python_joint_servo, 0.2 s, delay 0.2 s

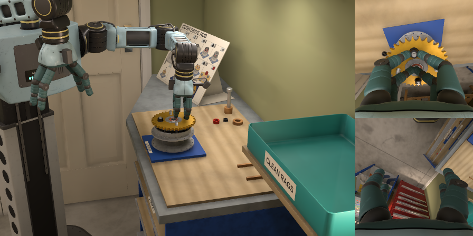R joints 132 17 -126 50 -47 102 114, 560 -192 372, 0 0 -100, 0 100 0, 112, tips 19 -66 131, 19 66 131, -19 66 131, -19 -66 131. L joints 79 67 -75 104 -90 96 -2, 456 312 134, -4 -4 -100, 78 -62 -1, 11, tips 19 14 130, 19 -13 131, -19 -5 128, -19 6 128. Torso joints 718. Base. Camera 1507 -717 785, -66 63 -41, 69 72 0
right.servo_j([2.303, 0.294, -2.200, 0.865, -0.820, 1.773, 1.992])
right.gripper.move(0.112)
right.move_thumb(0.019, -0.066, 0.131)
right.move_index(0.019, 0.066, 0.131)
right.move_middle(-0.019, 0.066, 0.131)
right.move_ring(-0.019, -0.066, 0.131)
left.servo_j([1.377, 1.165, -1.312, 1.808, -1.565, 1.675, -0.031])
left.gripper.move(0.011)
left.move_thumb(0.019, 0.014, 0.130)
left.move_index(0.019, -0.013, 0.131)
left.move_middle(-0.019, -0.005, 0.128)
left.move_ring(-0.019, 0.006, 0.128)
torso.move(0.718)
base.move(0.000, 0.000, 0.000)

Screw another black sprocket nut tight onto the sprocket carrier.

right.servo_j([2.301, 0.292, -2.200, 0.860, -0.820, 1.774, 1.990])
left.servo_j([1.369, 1.174, -1.305, 1.810, -1.611, 1.732, -1.209])
left.gripper.move(0.000)
left.move_thumb(0.019, -0.003, 0.123)
left.move_index(0.019, 0.013, 0.116)
left.move_middle(-0.019, 0.012, 0.117)
left.move_ring(-0.019, -0.011, 0.117)
